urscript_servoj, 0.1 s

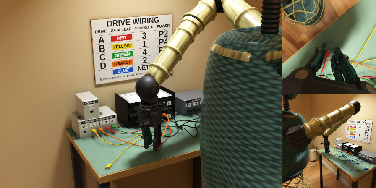R joints 118 12 55 126 -84 -59 -17, 504 52 47, 7 -11 -99, 86 51 0, 24. Torso joints 595. Base. Camera -494 692 619, 82 -49 -30, -52 -85 -3
servoj([2.0645, 0.2135, 0.9573, 2.2018, -1.4604, -1.0334, -0.3004])
rq_move(200)
set_torso([0.595])
set_base([0.000, 0.000, 0.0000])

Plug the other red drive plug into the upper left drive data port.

servoj([2.0630, 0.2125, 0.9555, 2.2008, -1.4621, -1.0323, -0.3001])
rq_move(207)
set_base([0.000, 0.000, 0.0002])
